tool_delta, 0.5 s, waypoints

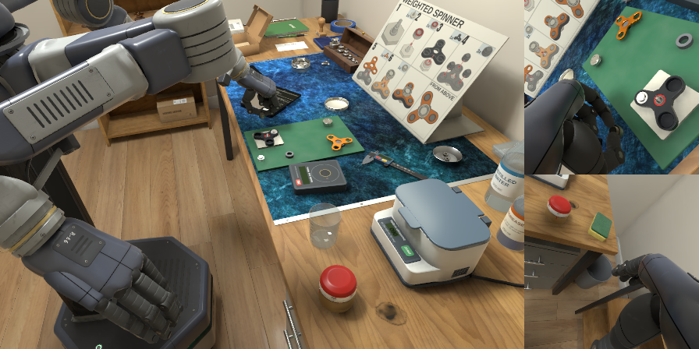R -184 407 247, 0 100 0, 97 0 -26, 96, tips 15 -12 123, 21 106 124, 4 106 125, -13 107 122, -28 104 102. L -25 546 905, -2 99 10, -100 -3 1, 1, tips 18 -34 106, 19 -57 108, 6 -44 64, -10 -42 58, -22 -42 52. Base. Camera 594, -3 65 76, 100 5 0

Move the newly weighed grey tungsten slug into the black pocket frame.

R500500500 L585481487499493500499t501496498i501504498m500500500r501500501l501501500 B500500500
